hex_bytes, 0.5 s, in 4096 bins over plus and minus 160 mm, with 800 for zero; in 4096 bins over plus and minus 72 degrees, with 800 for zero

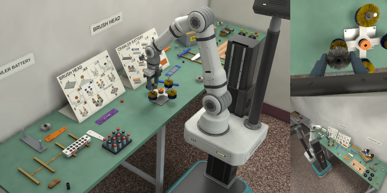R 43 1102 1659, 0 100 0, 63 0 78, 50. Base. Camera 1239, 0 58 82, 100 0 0

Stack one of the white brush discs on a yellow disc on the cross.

80180286B80080080091D800800800
